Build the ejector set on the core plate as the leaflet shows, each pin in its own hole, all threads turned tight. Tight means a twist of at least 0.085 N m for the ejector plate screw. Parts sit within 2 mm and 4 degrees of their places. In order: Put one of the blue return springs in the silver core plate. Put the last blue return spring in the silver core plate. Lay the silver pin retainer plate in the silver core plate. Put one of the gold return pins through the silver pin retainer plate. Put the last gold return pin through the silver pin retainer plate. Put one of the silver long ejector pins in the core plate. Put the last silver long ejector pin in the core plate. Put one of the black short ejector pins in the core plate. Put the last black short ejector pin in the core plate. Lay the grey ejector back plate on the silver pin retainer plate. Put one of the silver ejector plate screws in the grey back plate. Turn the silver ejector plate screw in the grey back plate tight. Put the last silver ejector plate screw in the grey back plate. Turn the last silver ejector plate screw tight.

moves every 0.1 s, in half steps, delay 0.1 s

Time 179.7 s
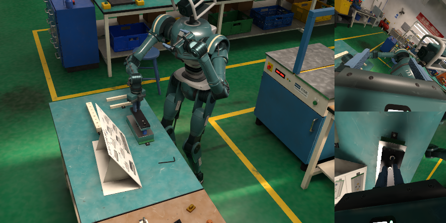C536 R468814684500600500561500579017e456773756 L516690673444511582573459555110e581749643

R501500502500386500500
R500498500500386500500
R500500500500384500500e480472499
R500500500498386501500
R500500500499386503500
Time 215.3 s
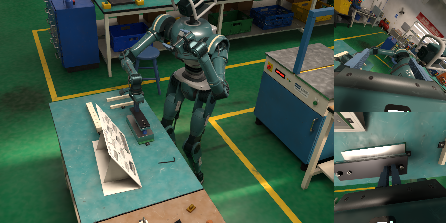C536 R468815684500600501452499588009e450765756 L516690673444511582573459555110e581749643

R501502497500608500500
R502502499500570500500
hold
hold
hold
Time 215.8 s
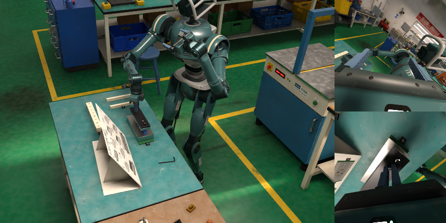C536 R467815684500600500529500596009e453769757 L516690673444511582573459555110e581749643

R502502499499536498500e503504501
R502502499499570498500
R502500499500584500500
R502500499500580500500
R502500499500552500500
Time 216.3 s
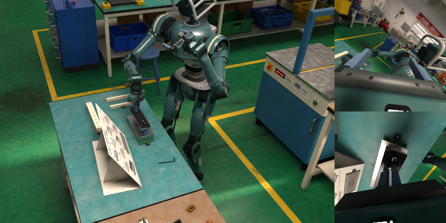C536 R467815684500600500562500578009e454771757 L516690673444511582573459555110e581749643

R500500500499522498500
hold
hold
R501500502500500500510
R501500502500500500508
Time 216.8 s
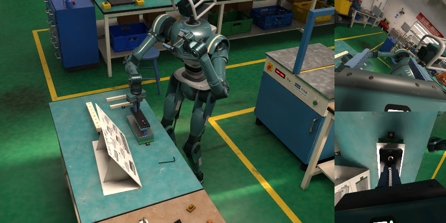C536 R468815684500600500579500562009e456773757 L516690673444511582573459555110e581749643

R500500500
hold
R499498498
R500488500
R501476502499498503500
R501460502497492503500e485484500
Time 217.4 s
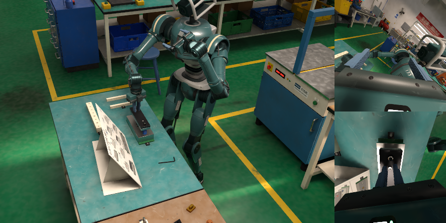C536 R468814684500600500579500562017e456772757 L516690673444511582573459555110e581749643

R500452504493486505540e480482504
R501452508490480506540e479486513
R504454509486474508540
R502458510485470510540
R502458510485468510533
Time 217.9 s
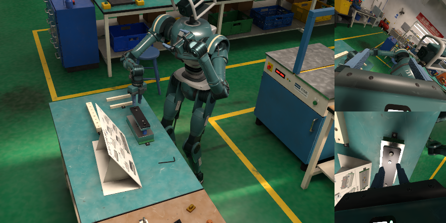C536 R468803685496600493571507570033e451769759 L516690673444511582573459555110e581749643

R504458509485470510500
R504458509485470510500
R504460509487472510500
R504464509489474509500
R503472507491480506500
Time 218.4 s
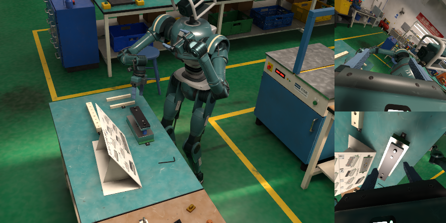C536 R469791688490597476545526585070e446766764 L516690673444511582573459555110e581749643

R502482504493486505500
R500492500
R500498500
hold
hold
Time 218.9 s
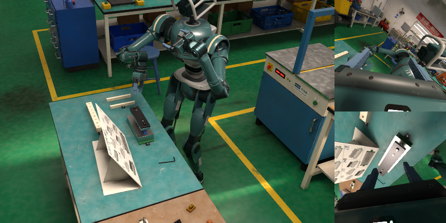C536 R469787689490595470535532588070e444765766 L516690673444511582573459555110e581749643

hold
hold
hold
hold
hold
